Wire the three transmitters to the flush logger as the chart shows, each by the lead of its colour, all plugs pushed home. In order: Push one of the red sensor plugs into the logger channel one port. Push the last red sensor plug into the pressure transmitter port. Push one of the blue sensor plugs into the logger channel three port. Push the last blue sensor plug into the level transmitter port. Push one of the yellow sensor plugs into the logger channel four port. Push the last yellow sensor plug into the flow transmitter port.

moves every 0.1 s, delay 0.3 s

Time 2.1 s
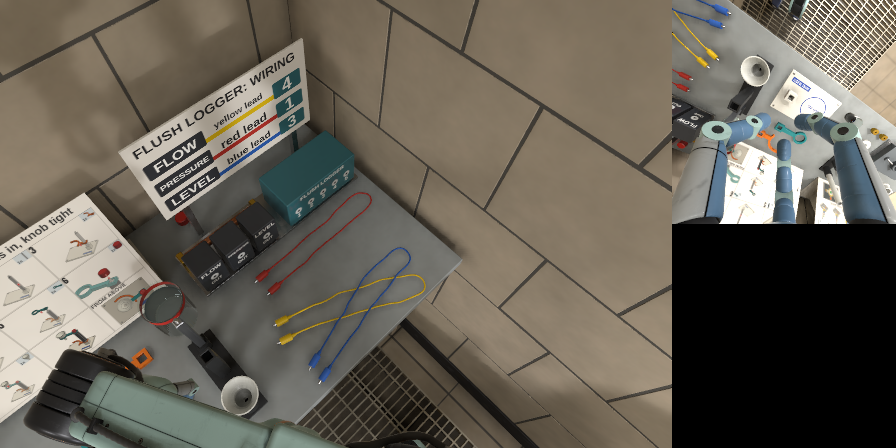C562 R435679266499600501431500428030t500473647i518510646m482511646e514595240

Rt500500501
hold
hold
R502503508499505499500
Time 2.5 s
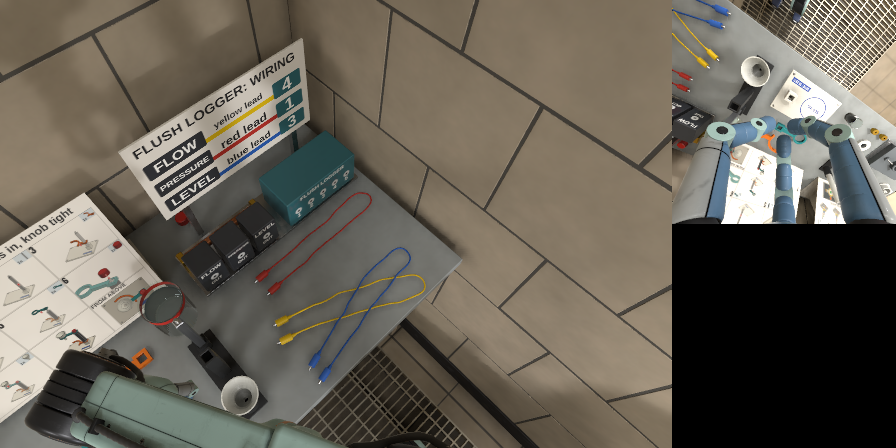C562 R434679266500600501431500428018t500479646i513507645m487508645e514595240

R504507516498512499500
R506511524497518499500
R508513529496523498500
R508515531495526498500
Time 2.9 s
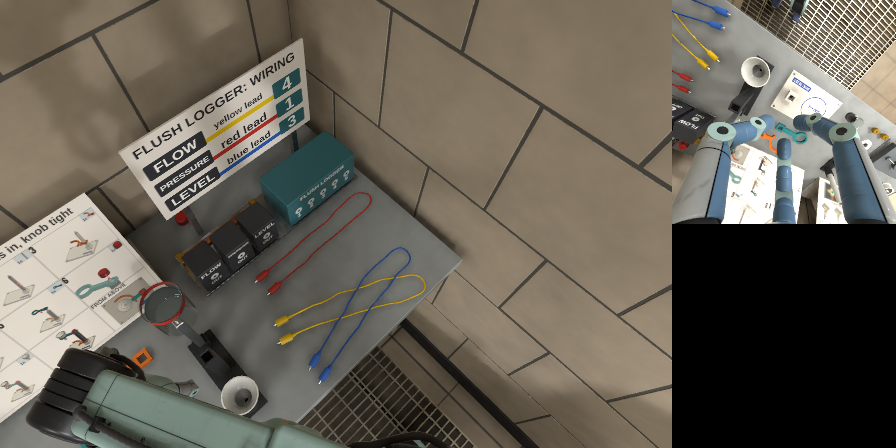C562 R435680268500600500427500432026t500479646i518511647m482511647e513595241

R508516531495528498500
R509515531495528497500
R509515530495529497500
R508516528495529498500
